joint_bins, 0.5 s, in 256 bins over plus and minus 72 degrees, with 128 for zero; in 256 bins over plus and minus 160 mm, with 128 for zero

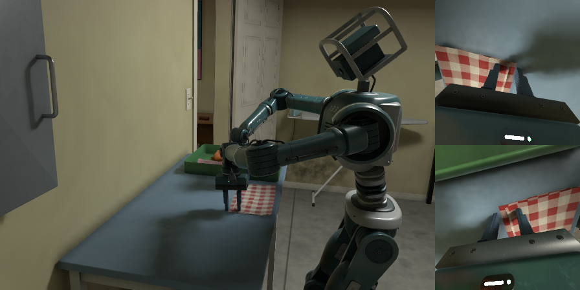R joints 96 29 -118 94 -82 66 -30, 454 -130 14, -8 0 -100, -100 -3 8, 36. L joints 79 33 -96 97 -97 82 -25, 439 125 14, -8 0 -100, 100 2 -8, 33. Torso joints 456. Base. Camera 209 1343 561, 23 -94 -25, -97 -24 2

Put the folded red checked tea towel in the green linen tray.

134 131 120 146 107 116 150 50 129 133 125 145 110 122 143 50 129 128 128 128
